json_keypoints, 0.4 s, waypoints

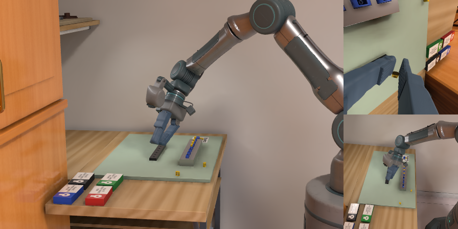R 652 27 77, 13 60 -79, 21 76 61, 12. Base. Camera -192 1583 536, 44 -87 -21, -89 -45 -1
{"arm": {"points": [636.7, -45.1, 172.1, 648.9, 15.0, 67.8, 655.7, 38.9, 87.1]}, "base": [0.0, 0.0, 0.000]}

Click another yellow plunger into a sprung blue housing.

{"arm": {"points": [587.0, -82.5, 145.5, 621.9, 4.4, 69.1, 640.2, 11.0, 90.3]}, "base": [0.0, 0.1, 0.000]}
